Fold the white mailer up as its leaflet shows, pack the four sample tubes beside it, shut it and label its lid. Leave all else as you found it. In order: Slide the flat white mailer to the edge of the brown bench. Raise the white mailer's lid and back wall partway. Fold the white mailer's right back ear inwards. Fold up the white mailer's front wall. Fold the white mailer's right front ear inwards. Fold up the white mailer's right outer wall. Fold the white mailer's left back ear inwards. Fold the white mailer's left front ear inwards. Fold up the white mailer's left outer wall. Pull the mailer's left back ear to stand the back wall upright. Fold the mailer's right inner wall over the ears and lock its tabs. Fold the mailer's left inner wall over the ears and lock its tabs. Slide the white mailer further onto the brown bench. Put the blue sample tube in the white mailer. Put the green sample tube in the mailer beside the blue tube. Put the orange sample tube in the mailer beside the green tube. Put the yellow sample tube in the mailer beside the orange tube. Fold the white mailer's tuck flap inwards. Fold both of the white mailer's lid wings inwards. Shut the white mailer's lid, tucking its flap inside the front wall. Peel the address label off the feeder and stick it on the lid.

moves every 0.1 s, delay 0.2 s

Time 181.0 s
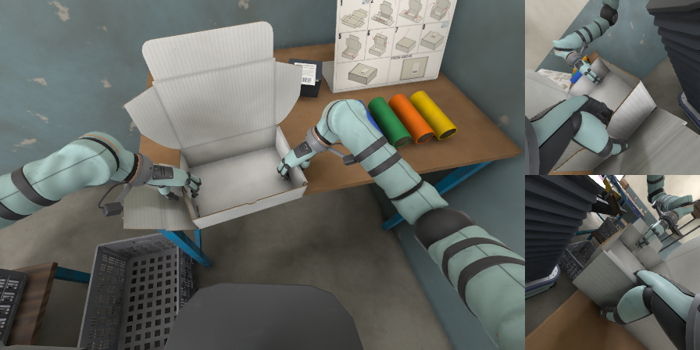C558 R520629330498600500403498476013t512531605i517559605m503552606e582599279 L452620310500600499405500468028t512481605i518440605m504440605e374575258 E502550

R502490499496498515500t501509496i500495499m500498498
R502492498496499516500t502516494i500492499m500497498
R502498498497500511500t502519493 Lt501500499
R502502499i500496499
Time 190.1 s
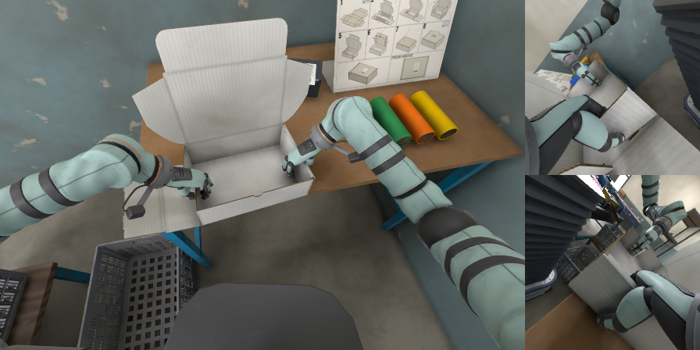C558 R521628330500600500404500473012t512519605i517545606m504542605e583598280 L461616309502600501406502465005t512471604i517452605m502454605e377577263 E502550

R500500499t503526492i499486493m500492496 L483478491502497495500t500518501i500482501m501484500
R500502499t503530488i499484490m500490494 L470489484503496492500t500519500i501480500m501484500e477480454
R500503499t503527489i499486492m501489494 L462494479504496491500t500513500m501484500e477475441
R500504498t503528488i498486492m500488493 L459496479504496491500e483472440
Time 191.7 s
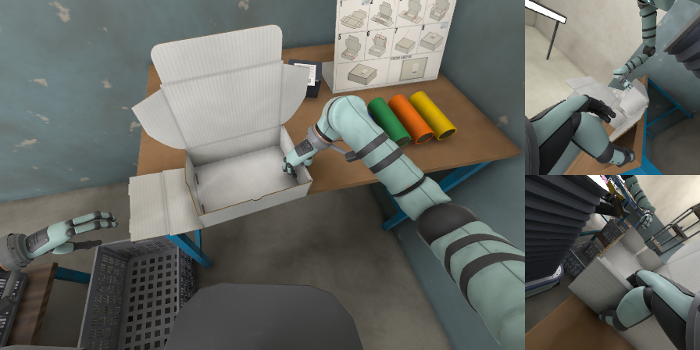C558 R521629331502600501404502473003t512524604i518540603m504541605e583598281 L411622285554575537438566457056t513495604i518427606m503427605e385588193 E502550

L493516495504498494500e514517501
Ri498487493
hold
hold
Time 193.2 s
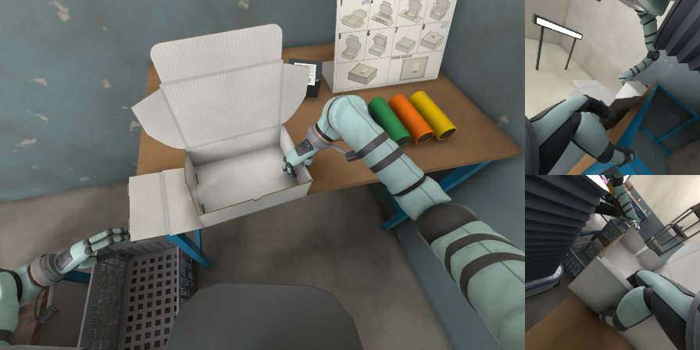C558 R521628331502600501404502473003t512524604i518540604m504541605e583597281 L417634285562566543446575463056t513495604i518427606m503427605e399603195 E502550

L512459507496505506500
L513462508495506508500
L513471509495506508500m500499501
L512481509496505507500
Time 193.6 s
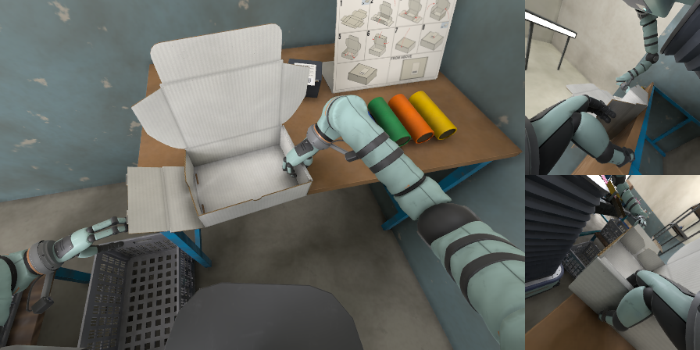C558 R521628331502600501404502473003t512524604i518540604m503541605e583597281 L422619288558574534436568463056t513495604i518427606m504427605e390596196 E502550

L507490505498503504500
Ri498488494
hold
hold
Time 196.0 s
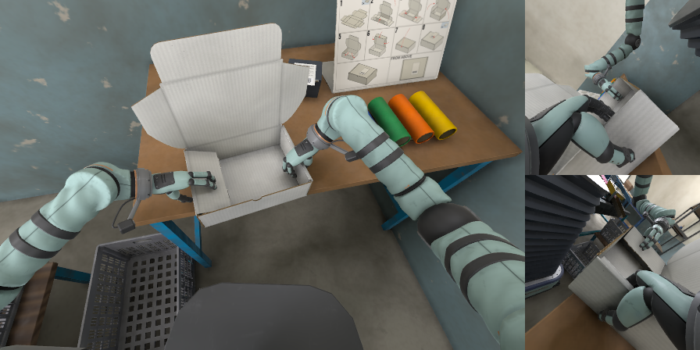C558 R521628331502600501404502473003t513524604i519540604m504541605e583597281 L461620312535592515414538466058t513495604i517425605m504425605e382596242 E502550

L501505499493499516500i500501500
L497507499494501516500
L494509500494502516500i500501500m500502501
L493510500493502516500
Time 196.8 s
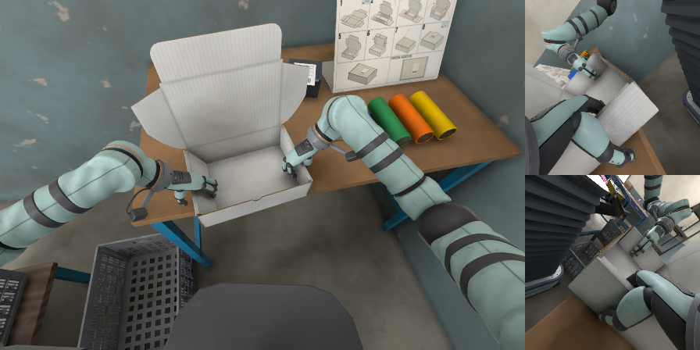C558 R521628330502600501404502473003t513524604i519540604m504541605e583597281 L458627311494600499407494465057t513495604i517426605m504426606e381587261 E502550

hold
Lt500496500i500501500
Lt500494500m500500499
Lt500494500
Lt500495500
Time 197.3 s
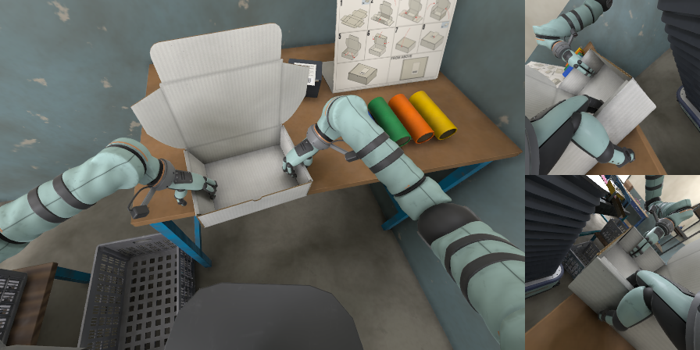C558 R521628330502600501404502473003t513524604i519540604m504541605e583597281 L458627311494600498407493465055t513494604i518426605m503426606e381587261 E502550

Lt500495500
hold
Lt500496500
Lt500497500
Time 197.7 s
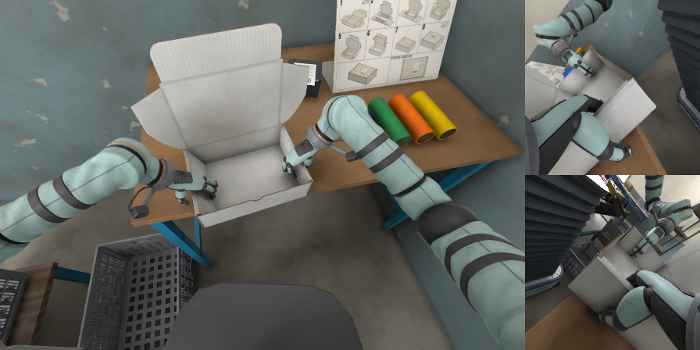C558 R521628330502600501404502473003t513524604i519540604m504541605e583597281 L458627311494600498407493465048t513487604i518426605m503425605e381587261 E502550

Lt500497500
Lt500497500
hold
Lt500498500
Lt500498500
Lt500498500
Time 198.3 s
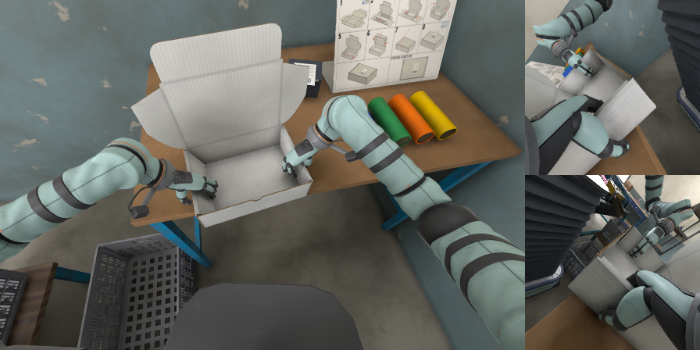C558 R521628330502600501404502473003t513524604i519540604m504541605e583597281 L458627311494600498407493465042t513481604i518426605m503425605e381587261 E502550

Lt499498500
Lt499498500
Lt500498500
Lt500498500
Lt500498500
Lt500498500
Lt500498500
Lt500498500
Lt500498500
Lt500498500
Lt500498500
hold
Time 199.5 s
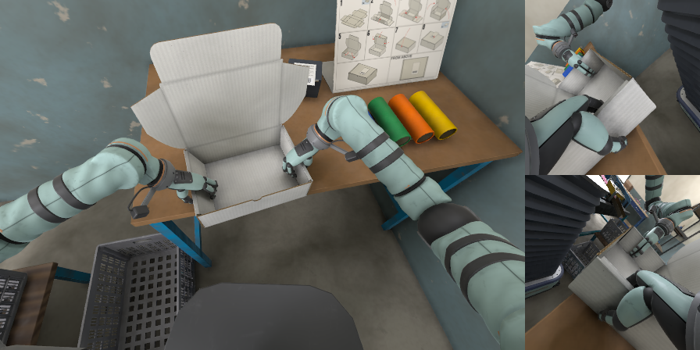C558 R521628330502600501404502473003t513524604i519540604m504541605e583597281 L458627311494600498407493465036t513475604i518426605m503425605e381587261 E502550

Lt500498500
hold
Lt500503500
Lt500496498i499506500m500503500
Lt501486495i499513500m500507500
Lt502476490i499520498m501510499
Lt502479491i500519498m500509499
Lt502480491i500519497m500509499
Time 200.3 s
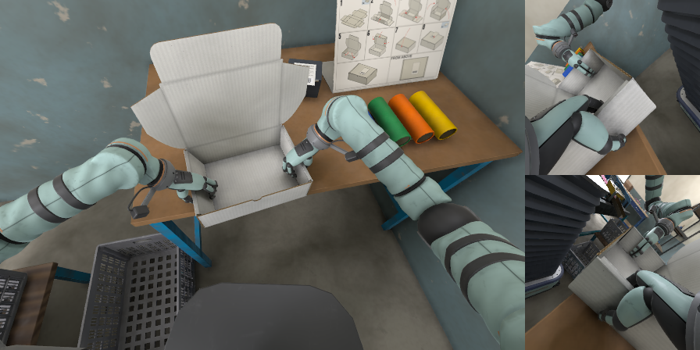C558 R521628330502600501404502473003t513524604i519540604m504541605e583597281 L458627311493600498407493465027t513469602i517431605m503429605e381587261 E502550

Lt503479491
Li499518496
Lt503478490i499518496m500508499
hold
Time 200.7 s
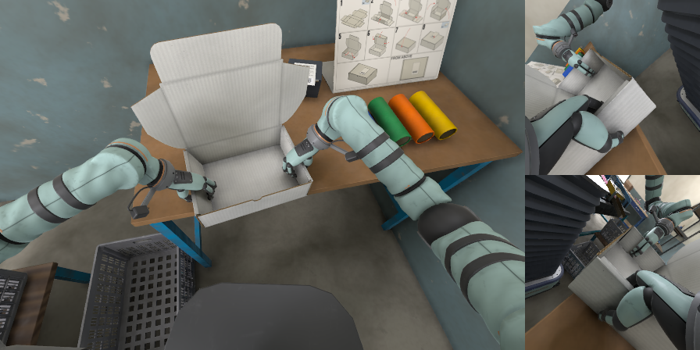C558 R521628330502600501404502473003t513524604i519540604m504541605e583597281 L458627311494600498407493465022t513468602i518433605m503432605e381587261 E502550

Rt505529487m500487492
hold
hold
hold
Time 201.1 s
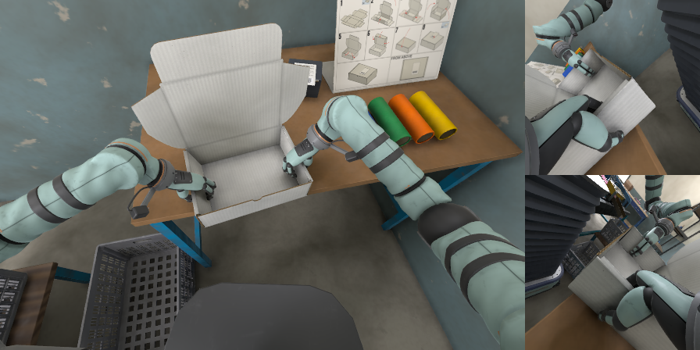C558 R521628330502600501404502473003t513524604i519540604m504541605e583597281 L458627311494600498407493465019t513467602i517436605m503434605e381587261 E502550

hold
L501498500501500499500
L501498500502500497500
L501498499502500496500t503477489i500516496m501507498
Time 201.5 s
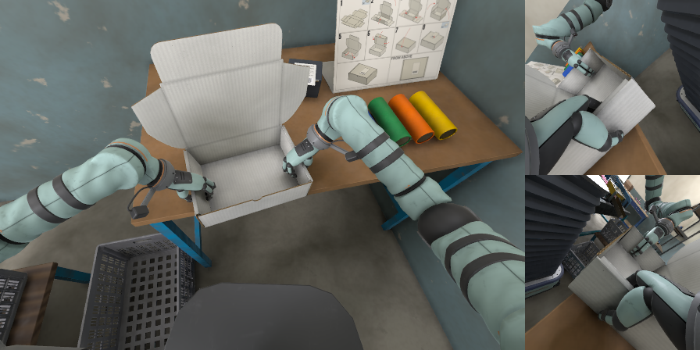C558 R521628330502600501404502473003t513524604i519540604m504541605e583597281 L458627311494600498406494465018t513467602i517437605m503435605e381587261 E502550

L501498499502500495500
L501498500502500495500
L502498500501500496500
L503498500501500497500
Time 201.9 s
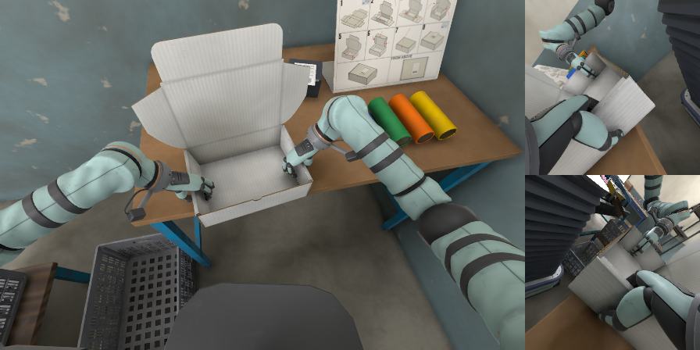C558 R521628330502600501404502473003t513524604i519540604m504541605e583597281 L457627311501600501406501465013t514465602i518439605m504438604e380588257 E502550

hold
hold
L502497499501500497500
L501497499502500493500m500503499e500507488
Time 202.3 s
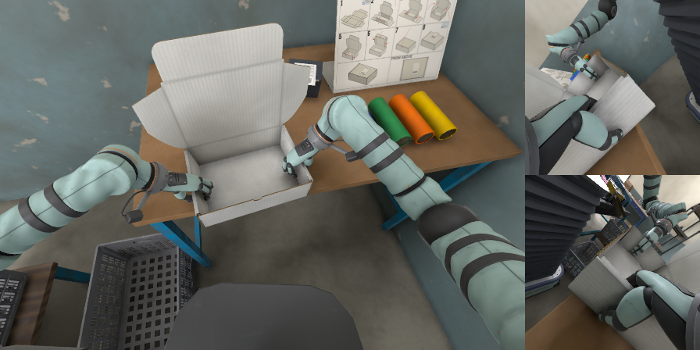C558 R521628330502600501404502473003t513524604i519540604m504540605e583597281 L457627311503600502406503465012t514465602i518440605m504439604e380588256 E502550

L500498499503500492500
L500498499503500493500
L501498499502500495500m500504499
Lt502482491
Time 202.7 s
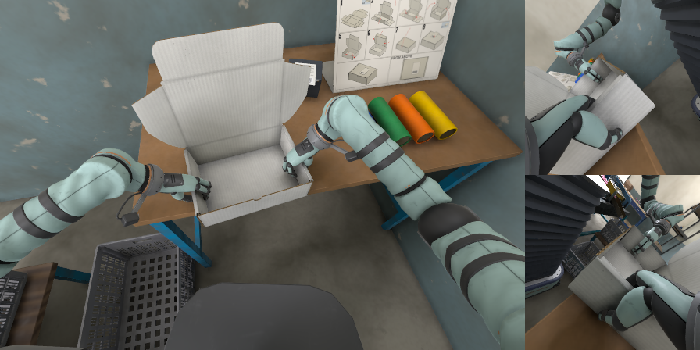C558 R521628330502600501404502473003t513524604i519540604m504540605e583597281 L457627311512599505407513465010t514462601i518440605m504438604e379590250 E502550

Lt502483491
hold
L502498500
L500498499500500500500
L498499498
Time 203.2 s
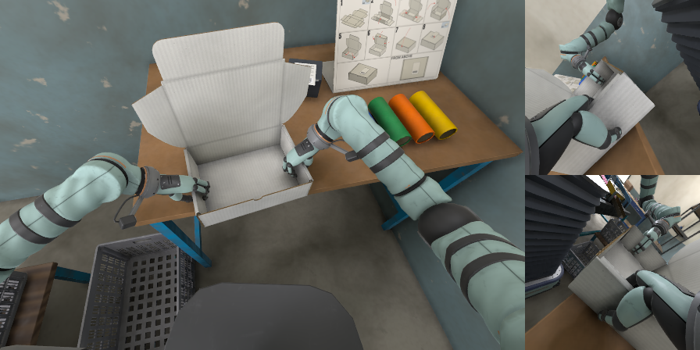C558 R521628330502600501404502473003t513524604i519540604m504541605e583597281 L457627311514599506407515465009t513461601i518440605m504439604e379590249 E502550

L496499497500500501500t503482491i499516496m500506498
L495499497
hold
L497498499
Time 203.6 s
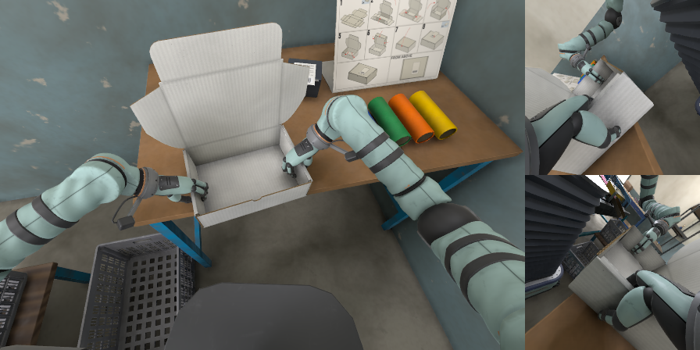C558 R521628330501600501404501473003t513525604i519541604m504541605e582597281 L455627310512599505407513465007t514459601i517440605m504438604e378589248 E502550

Rt503528488m501485491
hold
Lt502485492i500517495m500507498
L496497498
Rm501484490 L495497497
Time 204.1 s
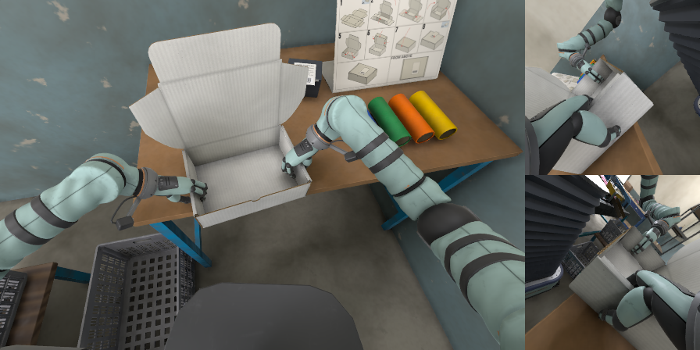C558 R520628330501600501404501473003t513525603i519541604m503542605e582597281 L455627310512599505407513465006t514459601i518440605m504439604e378589248 E502550

L494497497
Ri497485492m501483489 L494497497
Rt503526489i497484491m500488494 L495497498t502484491i499516495
hold
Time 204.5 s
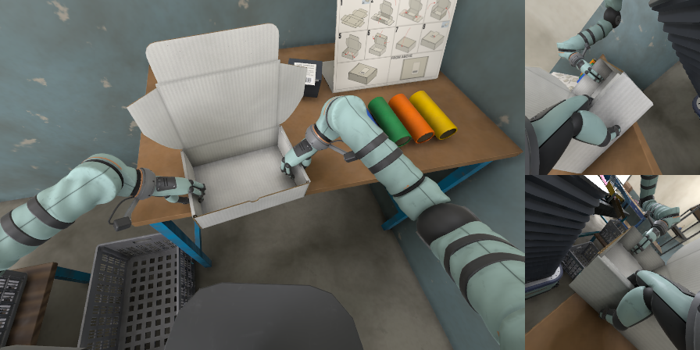C558 R520628330501600500404501473003t513527603i519543605m504543606e582598281 L453627309511599504407512465006t514458601i518440605m504439604e377588248 E502550

hold
hold
L503498500500501501500t501492496i500508498m500503499
L508498502498501505500t500501500i501500500m500501500
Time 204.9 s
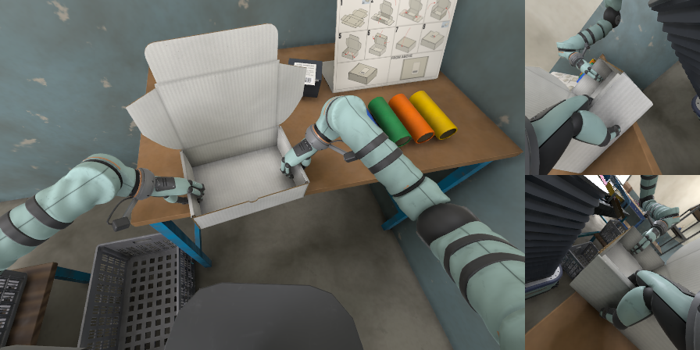C558 R520628330500600500404501473003t513528603i518544605m507545606e582598281 L453627309511599504407512465005t514458601i518440605m504439604e377588247 E502550

L509498503498500505500i500499500m500499500
L508499503498500505500
R503504500 L508499502498500505500t500498499
L507499501498500505500i500501500m500501500
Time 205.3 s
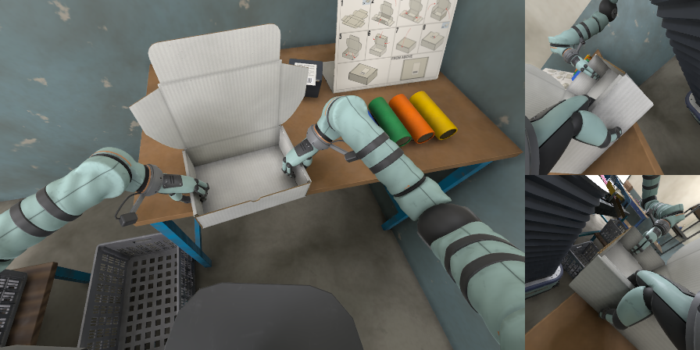C558 R521628330501600501404501473003t513527604i518542604m507543606e583598281 L456627310502600501406502465010t513462602i518440605m504439604e379587255 E502550

Ri498485492m498489494 L506499501498500506500t501495498i500502500m500502500
L506500502498500506500t501492497i500504500m500504500
L507500502498500506500t502491497i500504500m500504500
L507500502498500505500t502489496i500504500m500505500
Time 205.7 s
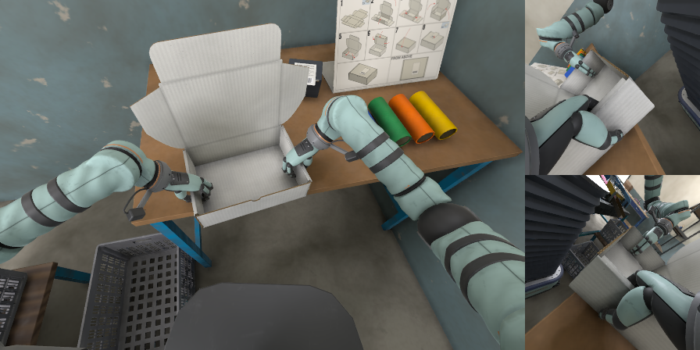C558 R521628330502600501404502473003t512526604i518541604m502542605e583598281 L457627311492600498407492465012t512466603i518442605m504441604e381586261 E502550

L505500501499500503500t502487495m500504500
Rt504528488i498487493m503490495 Lt502485494
Lt503483493
Lt503482492
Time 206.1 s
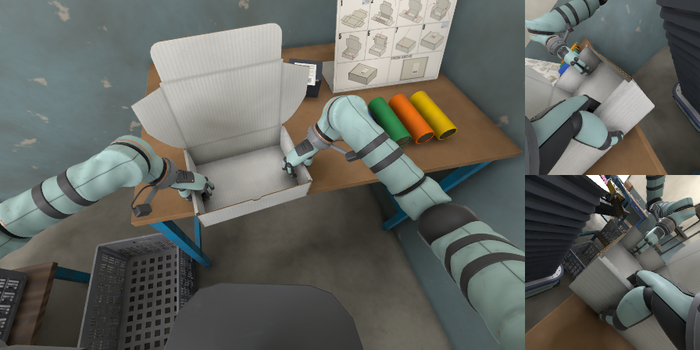C558 R521628331502600501404502473003t512525604i518541604m501542605e583597281 L458627311488599496407488465009t512467603i518445605m504445604e382586264 E502550

Lt503481492
Lt504480491
Lt504479490
Lt504479490
Lt504478489
Lt504477488m500502499
Rt503529487i499488494m503490494 Lt505476487
hold
Lt505475486
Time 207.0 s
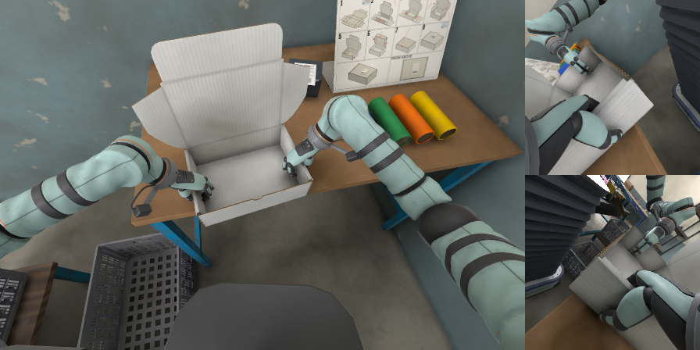C558 R522628331502600501404502473003t512525604i517540604m502541605e583597281 L458627311488599496407488465007t513464603i518444605m504444604e382586264 E502550

Lt505475485i500502499m500503499
Lt505474485
Lt505474484i500503499m500504499
Lt505474484
Lt502490496i500505499m500503500
Lt502485493i499512496m500506498
L504500500500500499500t503478488i499517494m500509497
Ri497488493 Lt504476487i499515495m500507497
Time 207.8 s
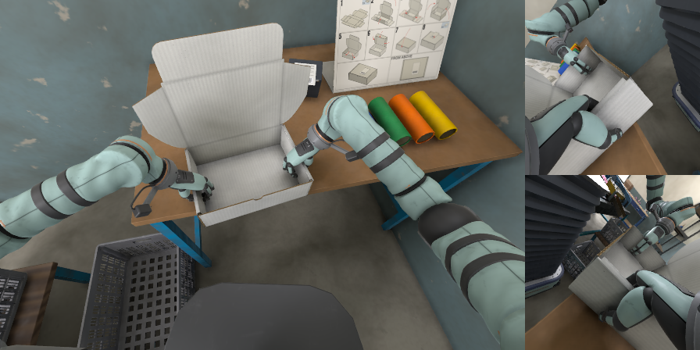C558 R521628331502600501404502473003t512524604i519540604m502541605e583597281 L458627311489599497407488465007t513465603i518446604m504445604e382586264 E502550

L502499500t504475487m500506498
L502499500500500499500i500511496
L502499500501500497500m500504499
L501499500503500493500
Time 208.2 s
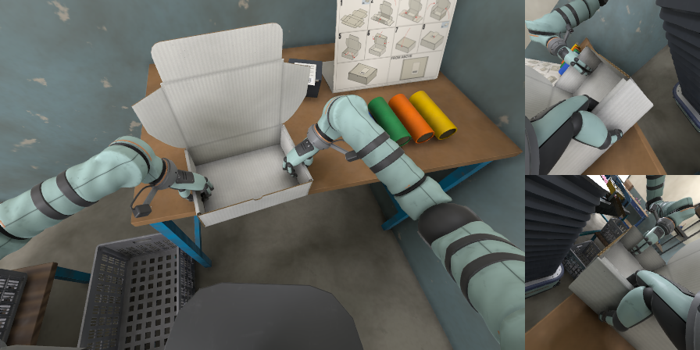C558 R521628331502600501404502473003t511524604i518540603m502541605e583597281 L458627311490599497407490465004t512464603i518448604m504447604e382586263 E502550

L501499499504501491500t504475486
L501499499504501490500
L501499500504500489500
L501499500504500489500
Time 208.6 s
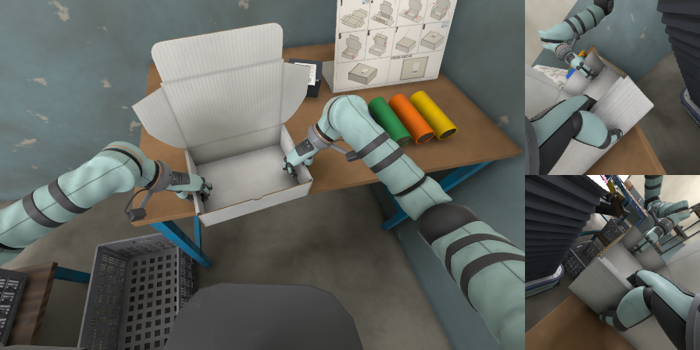C558 R522628330502600501404502473003t511524604i518540603m502541605e583597281 L457627311503600502406504466004t513464603i518448604m504446604e380588257 E502550

L501499500503500492500
hold
Lt504478488i499513495m500506497
hold
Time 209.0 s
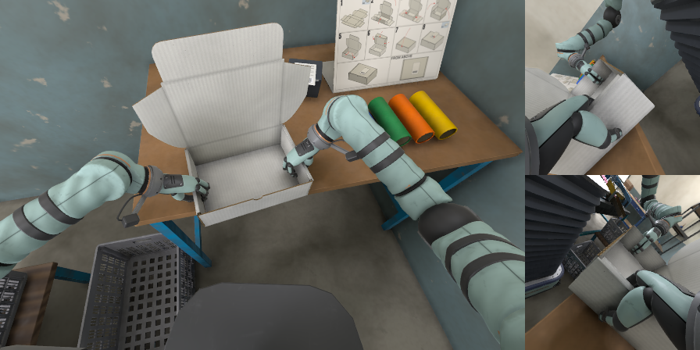C558 R522628331502600501404502473003t511524604i518540603m502541605e583597281 L457628311512599505407513466003t513463602i518447604m504446605e379589251 E502550

hold
Rt503531486i498488494m502490495 L502499500t502488495i500507498m500503499
L501499499500500500500t500499500i501500500m500500501
Rm502491496 Lt500501500i500499500m500499500
Rm499495498 L500500499499500501500t500502500i500499500m500498500
L499502499t500502500i500498500
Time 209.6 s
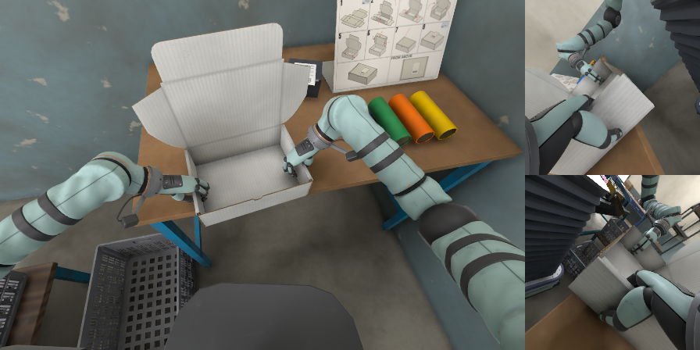C558 R521628331502600501404502473003t512525604i518540604m505541605e583597281 L457627311512599505407513466006t512464603i518446605m504445605e379589251 E502550

Rm502489494 L498504499t500502500i500498500m500497500
L498505499i500498500e503506496
Ri498487493m501491495 L498505499
Rm500493496 L498506499
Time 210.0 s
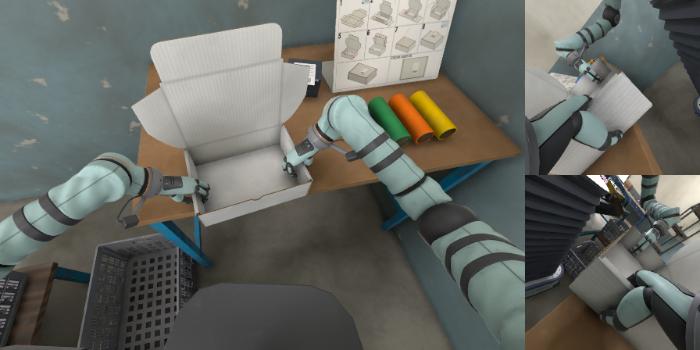C558 R521629331502600501404502473003t511525604i518540604m504541606e582597281 L456629311511599504407512466012t512467603i518443605m503442605e379590250 E502550

L498508499m500502500
Rm501491496 Lm500504500
Li500499499
hold
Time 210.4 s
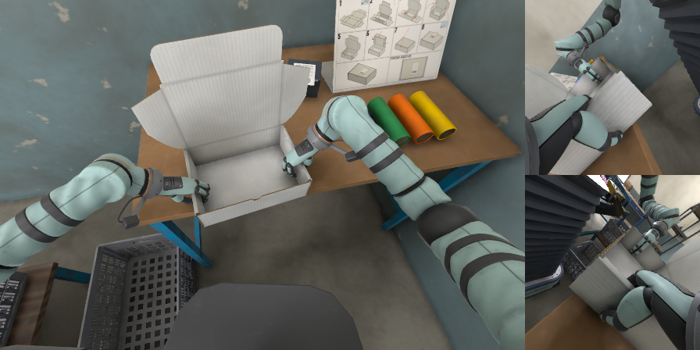C558 R521629331502600501404502473003t511525603i518541604m505542606e582598281 L456629311512599504407512466011t512467603i518442605m503443605e379590250 E502550

Rm498496498 Lm500502499
Rm497498499 L498506499500500501500t501504502i499496501m500501500
L500501499499500503500t501501502
R499503499m499492496 L502495499498500506500i500497501
